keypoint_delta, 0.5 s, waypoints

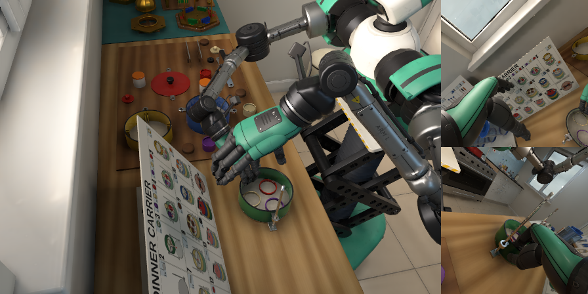R 101 763 591, 26 94 -22, 68 -34 -64, 3, tips 15 36 125, 20 56 127, 5 52 124, -12 53 122, -27 63 109. L 65 487 402, 0 100 0, 98 0 19, 96, tips 15 12 123, 21 -106 124, 4 -106 125, -13 -107 122, -28 -104 102. Base. Camera 802, 2 74 67, 100 -2 0

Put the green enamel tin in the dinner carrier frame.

R498456503485506512514492485t500491499i501513498m500511501r500512500l500510500 L500501500 B500499500
